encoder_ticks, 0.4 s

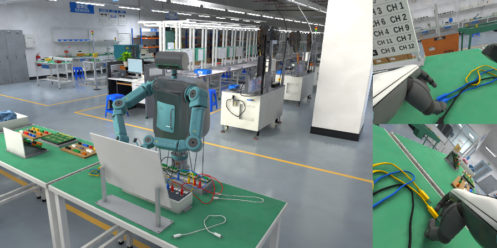R joints 72 9 -116 69 51 -84 143, 486 -144 -3, 0 0 -100, 45 -89 0, 11, tips 17 28 107, 18 66 108, 6 43 74. L joints 25 23 -56 101 -10 -68 106, 479 81 47, 27 -42 -87, -83 -55 0, 28, tips 15 -18 125, 15 -77 126, 7 -44 75. Torso joints 381. Base. Camera 1275 1563 832, -62 -73 -28, -76 65 1
2867,2147,726,2836,2625,1095,3673,11,17,28,107,18,66,108,6,43,74,2331,2313,1409,3198,1938,1269,3256,28,15,-18,125,15,-77,126,7,-44,75,381,0,0,2048

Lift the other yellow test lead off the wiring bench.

2867,2147,726,2836,2625,1095,3673,11,17,29,107,18,65,108,6,44,73,2325,2289,1401,3166,1914,1284,3267,28,15,-17,125,15,-77,126,7,-44,75,381,0,0,2048
